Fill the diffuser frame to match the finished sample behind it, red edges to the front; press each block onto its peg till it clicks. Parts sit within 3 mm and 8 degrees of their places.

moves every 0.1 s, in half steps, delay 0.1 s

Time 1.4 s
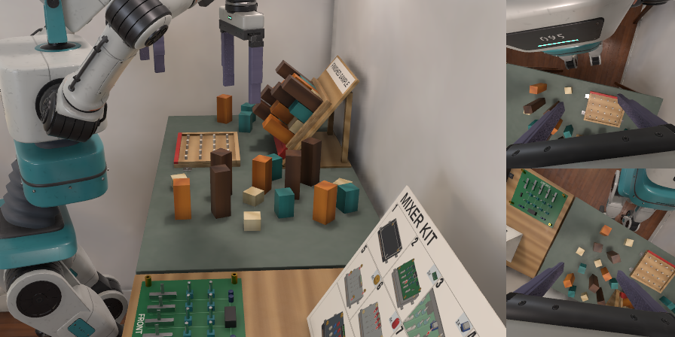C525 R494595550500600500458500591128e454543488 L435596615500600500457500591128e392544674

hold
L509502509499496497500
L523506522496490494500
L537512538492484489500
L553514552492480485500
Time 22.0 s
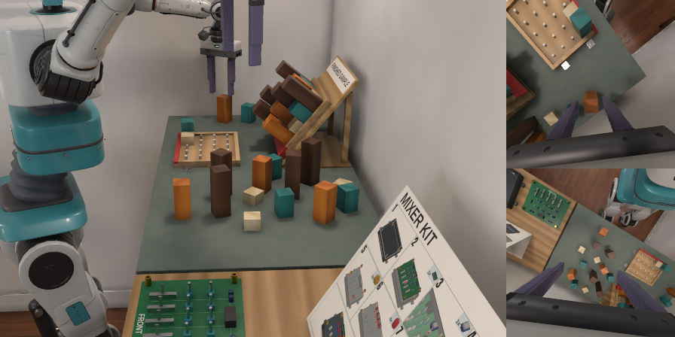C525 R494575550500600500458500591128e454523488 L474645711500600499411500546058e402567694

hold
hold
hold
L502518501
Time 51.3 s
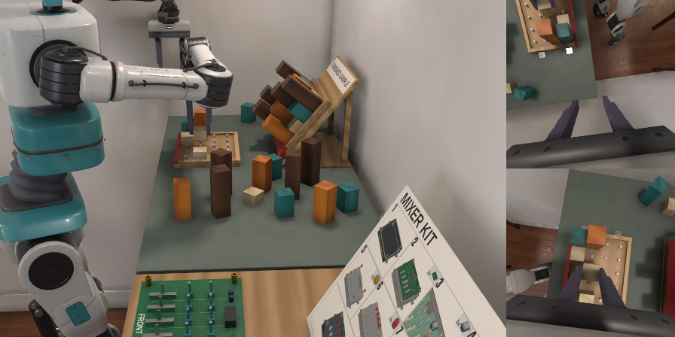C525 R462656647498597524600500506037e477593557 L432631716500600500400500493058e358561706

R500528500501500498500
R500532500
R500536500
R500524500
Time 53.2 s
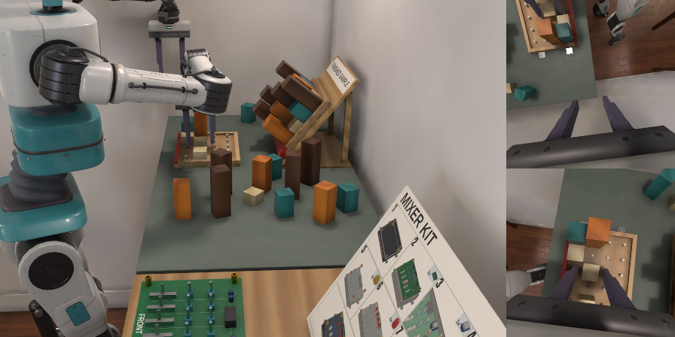C525 R462662647499597525600500506058e477596556 L432631716500600500400500493058e358561706

R509462480497504501500
R521456457496510500500
R534458432493518501500
R544464417493522501500
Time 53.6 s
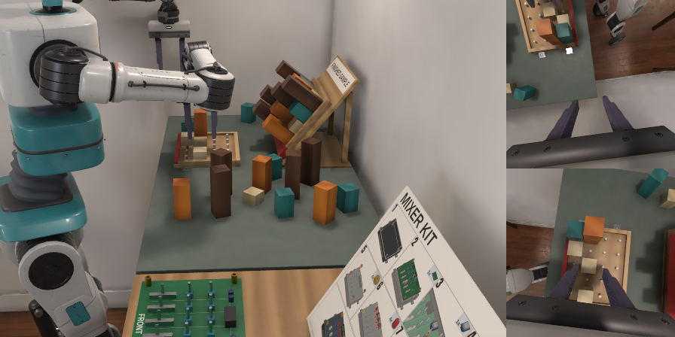C525 R464656642500597523600500503058e479593553 L432631716500600500400500493058e358561706

R545470409491524500500
R547472405490524502500
R547474405490524502500
R548474403490524502500
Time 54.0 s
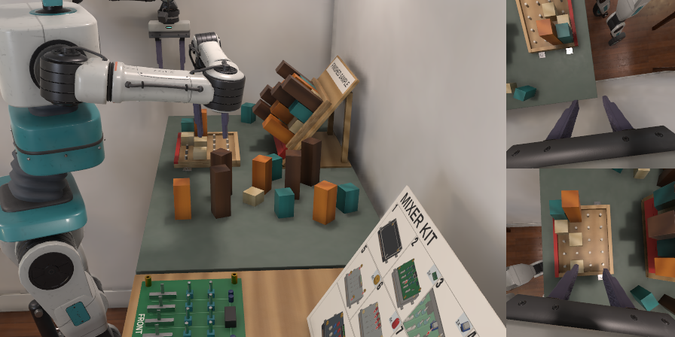C525 R475648620503599517599500483058e486588533 L432631716500600500400500493058e358561706

R547472405489526504500
R547472405489526504500
R545474404489524504500
R545472404491524505500
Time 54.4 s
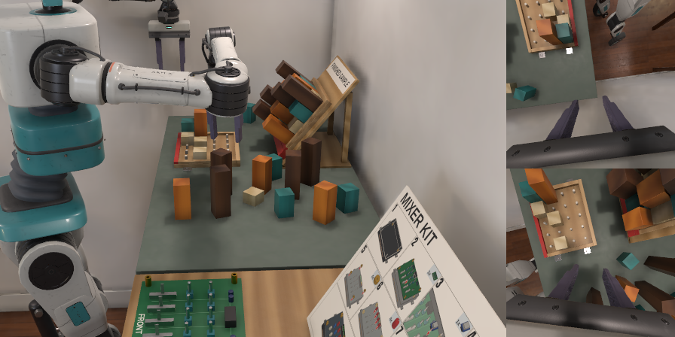C525 R486642599504599510593500464058e488584516 L432631716500600500400500493058e358561706

R547476405491524505500
R547488405491524505500
R544504408491524505500
R537538422492522503500
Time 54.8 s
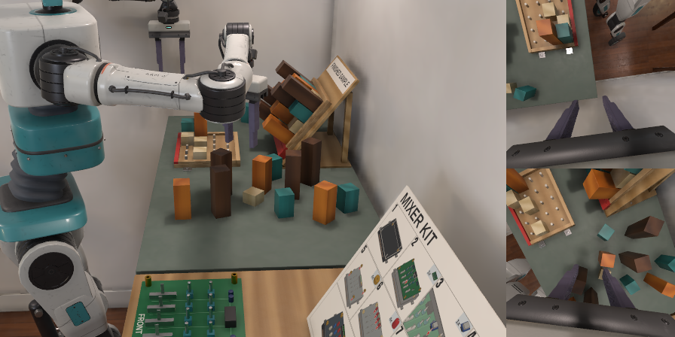C525 R495637581502600504587501450058e486582504 L432631716500600500400500493058e358561706

R527570442495516502500
R517582468496508500500
R508578488497502501500
R502560496
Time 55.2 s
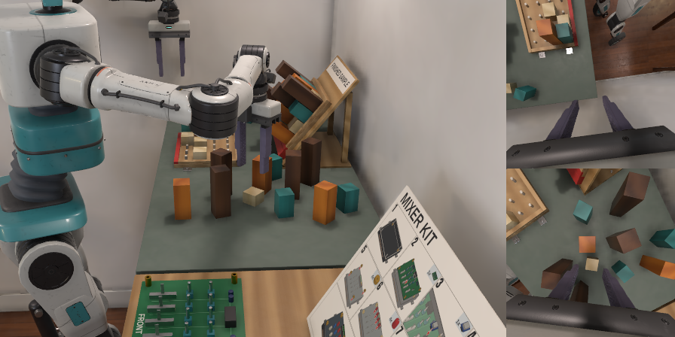C525 R501650568500600500580500440058e483587495 L432631716500600500400500493058e358561706

R500542500
R500522500
hold
hold
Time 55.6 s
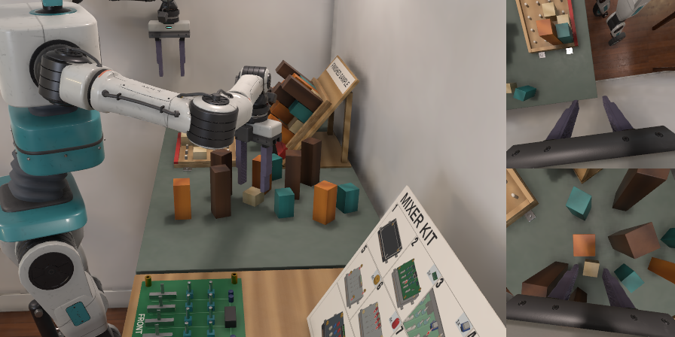C525 R501660568500600500580500440058e483591495 L432631716500600500400500493058e358561706

R501514498
R501528498
R501532498
R500526500
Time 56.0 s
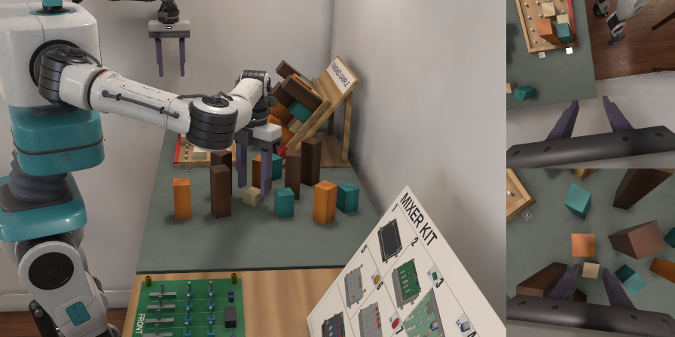C525 R501664567500600500580500440058e482593495 L432631716500600500400500493058e358561706

R498516499
hold
hold
hold
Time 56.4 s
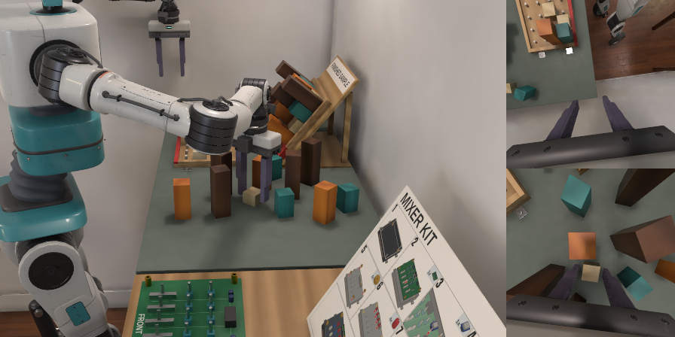C525 R501667567500600500580500440058e482594495 L432631716500600500400500493058e358561706

R500500500500502500460
R500500500500502500460
R500500500500500500460
hold
R500500500500500500460
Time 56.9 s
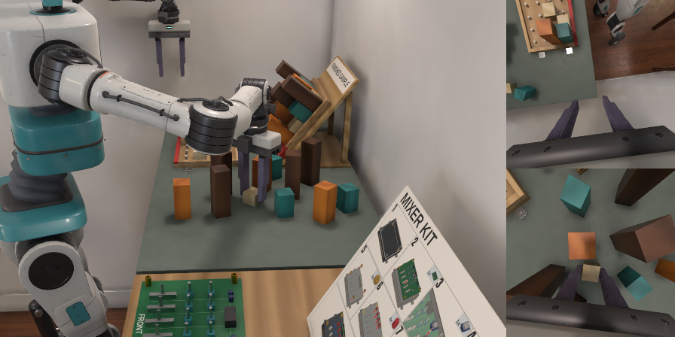C525 R501667567500600500580500439037e482594495 L432631716500600500400500493058e358561706

R500500500500500500490
R499488502500500500490
R501468503500500500490
R499442506500502500500
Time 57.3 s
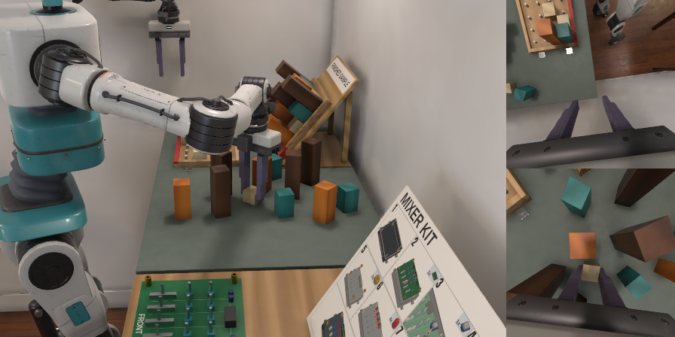C525 R501665568500600500580500439037e482593495 L432631716500600500400500493058e358561706

R498422510500504500500e508464506
R494414522500508500500
R489414537500512500500
R483432559499520502500
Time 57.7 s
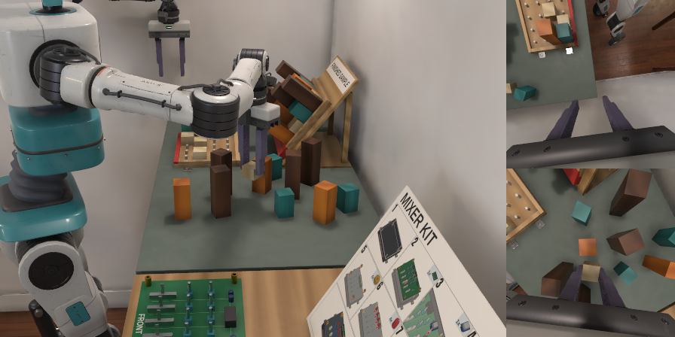C525 R500648571500600500577500436037e484587497 L432631716500600500400500493058e358561706

R479460581499528502500
R475488594498532499500
R475504599501534498500
R474518596500534500500
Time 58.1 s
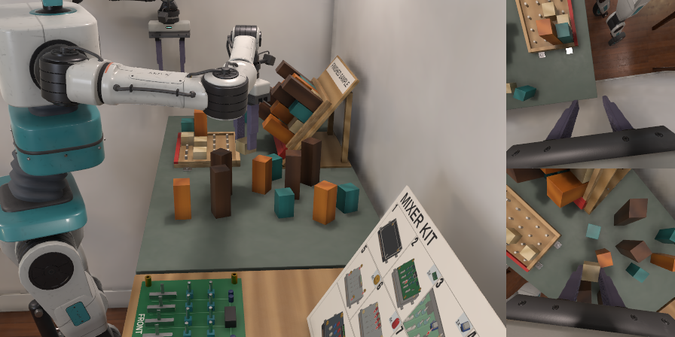C525 R495641589500600499561499421037e487583513 L432631716500600500400500493058e358561706

R473528594502532501500
R475534594503532499500
R476534593501532498500
R476534593501532498500
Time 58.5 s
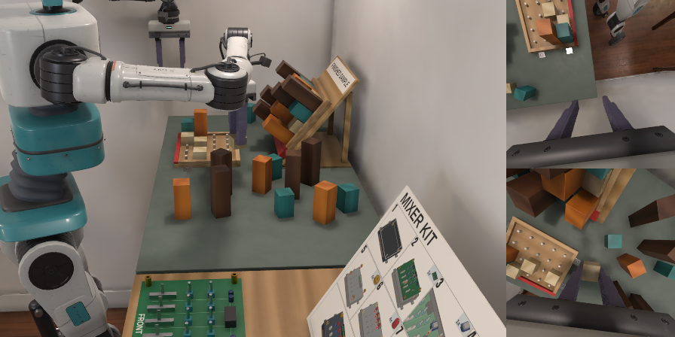C525 R489648612499600499537499407037e485586538 L432631716500600500400500493058e358561706

R475536594503532499500
R476534588503530499500
R480530579503526499500
R486524562501520498500
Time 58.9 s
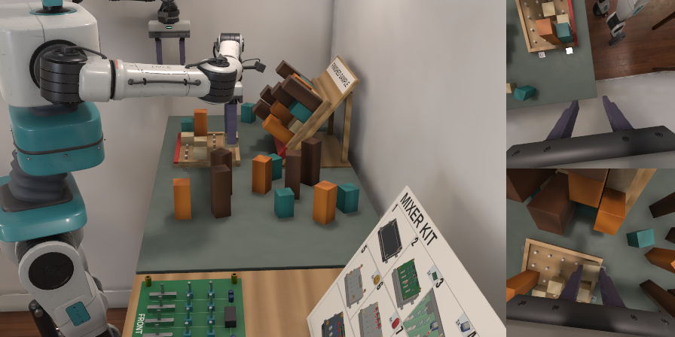C525 R483655631499600499515499401037e478589557 L432631716500600500400500493058e358561706

R489518546501516498500
R493510528503510499500
hold
hold
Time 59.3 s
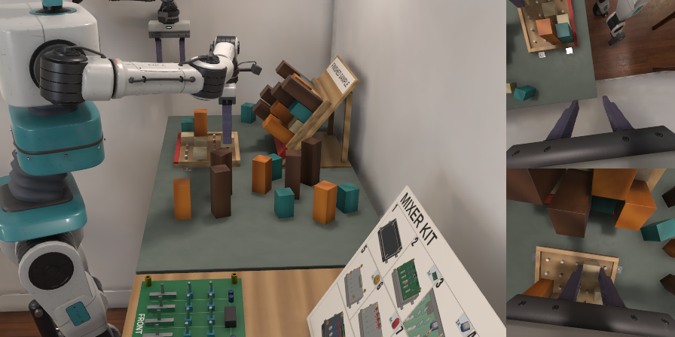C525 R482657638500600500507500400037e474590563 L432631716500600500400500493058e358561706

R500500500
hold
R500504500
R501512498
R503514499
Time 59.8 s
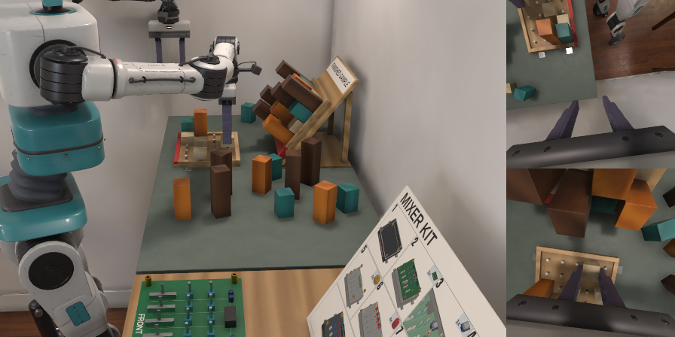C525 R482658638500600500507500400037e474590563 L432631716500600500400500493058e358561706

R503508499
R500508500
R500516500
R500526500
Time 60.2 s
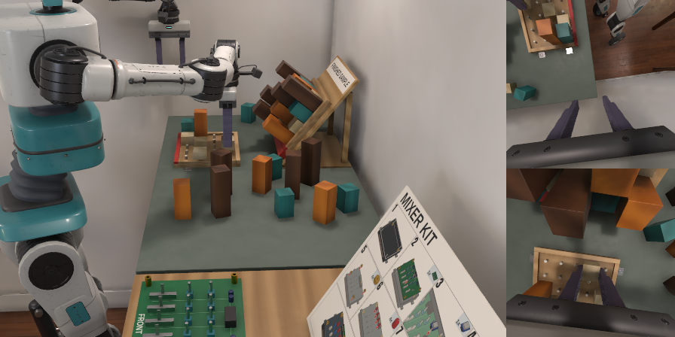C525 R482660638500600500507500400037e474591563 L432631716500600500400500493058e358561706

R499536502
R499530502
R499524502500500500500
R499518502
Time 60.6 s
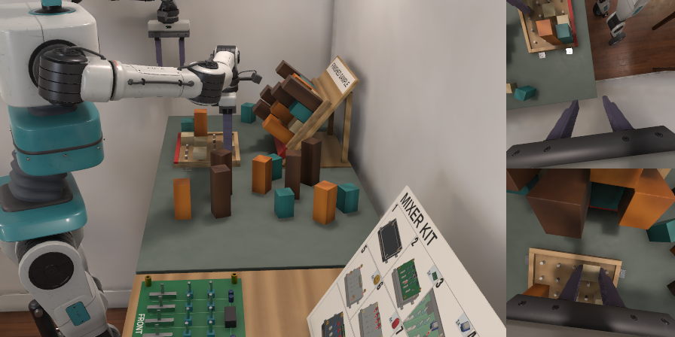C525 R482664638500600500507500400037e473593564 L432631716500600500400500493058e358561705

R499506502
R499500502
R499498502
hold
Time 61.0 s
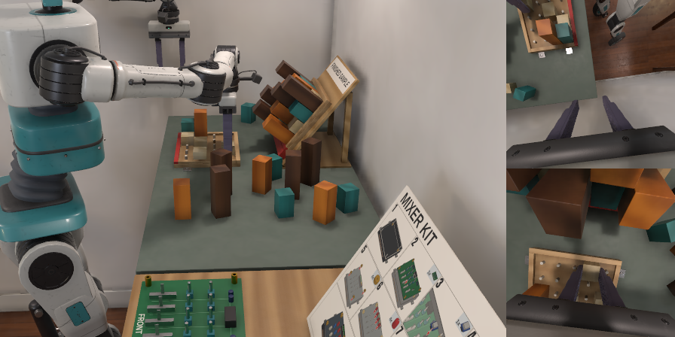C525 R482664638500600500507500400037e473593563 L432631716500600500400500493058e358562706

hold
hold
R499498502500500500521
hold
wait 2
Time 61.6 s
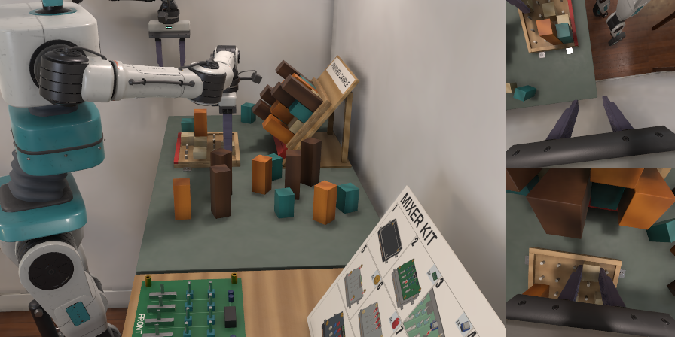C525 R482663638500600500507500400047e473593563 L432631716500600500400500493058e358561706

hold
hold
R501488498
R501466498
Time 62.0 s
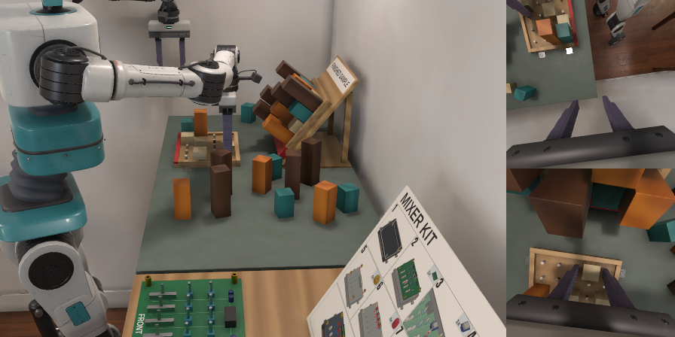C525 R482663638500600500507500400058e473593563 L432631716500600500400500493058e358561706

R514450484501492498500
R537450460500482496500
R555462440501474494500
R566480425501468494500
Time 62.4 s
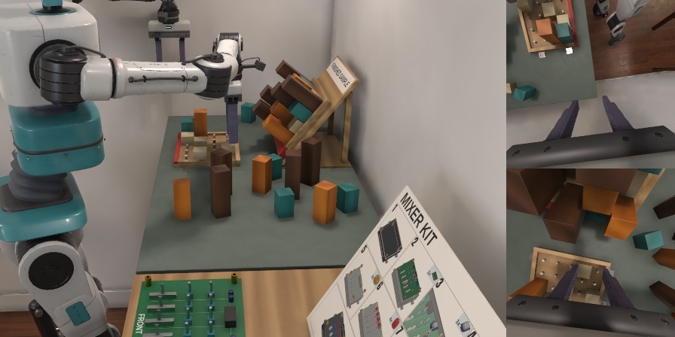C525 R489652630503600501519500402058e479587555 L432631716500600500400500493058e358561706

R573492420501464494500
R576496419501462494500
R572498423503464493500
R563502432503468493500
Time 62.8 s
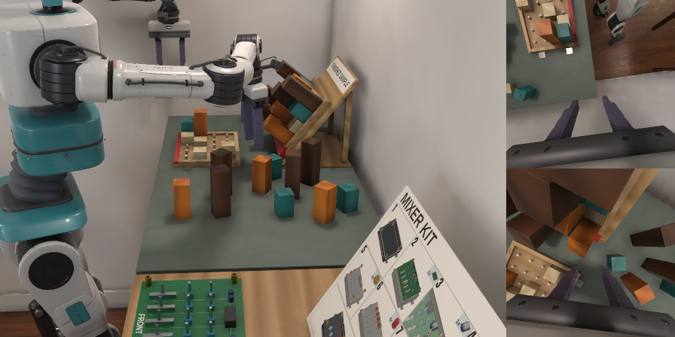C525 R503651615507600503542500409058e485586541 L432631716500600500400500493058e358561706

R551504444502476496500
R537506460501482498500
R522504477501488498500
R509502491
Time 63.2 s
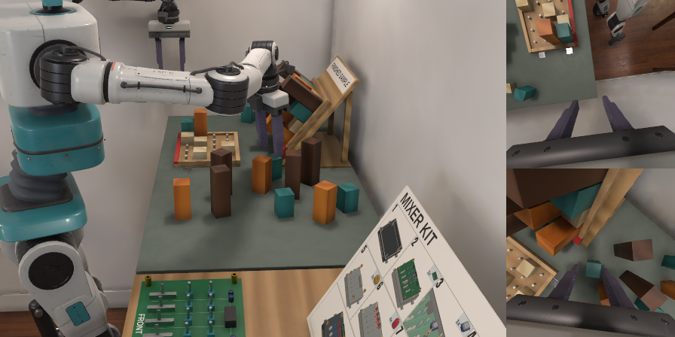C525 R513652604509599507557500418058e487586528 L432631716500600500400500493058e358561706

hold
hold
R500518500500502500500
R501536498500504500500
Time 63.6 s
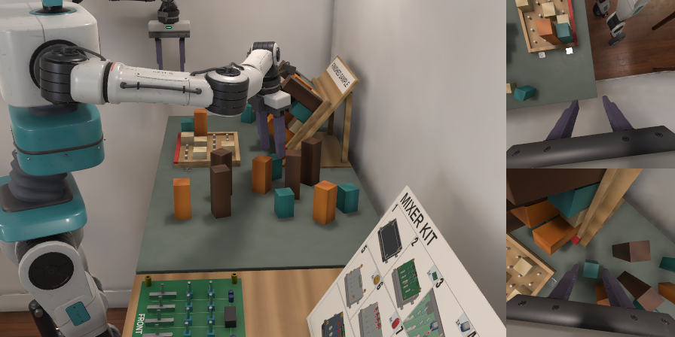C525 R514652604510599507558500419058e487586526 L432631716500600500400500493058e358561706

R499540497
R500534500
R500520500
hold
